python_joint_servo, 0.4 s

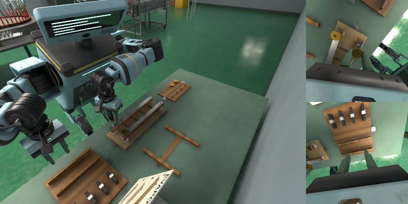R joints 126 72 -74 114 100 -107 45, 433 -375 185, 0 0 -100, -1 -100 0, 42. L joints 134 -4 -94 94 103 -85 22, 384 -109 118, 0 1 -100, -97 -25 0, 28. Torso joints 354. Base. Camera 881 -410 674, -48 59 -65, 79 62 -2
right.servo_j([2.193, 1.249, -1.300, 1.998, 1.747, -1.876, 0.785])
right.gripper.move(0.042)
left.servo_j([2.337, -0.076, -1.637, 1.644, 1.791, -1.481, 0.385])
left.gripper.move(0.028)
torso.move(0.354)
base.move(0.000, 0.000, 0.000)

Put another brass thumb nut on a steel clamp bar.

left.servo_j([2.311, -0.121, -1.654, 1.599, 1.766, -1.464, 0.383])
left.gripper.move(0.024)
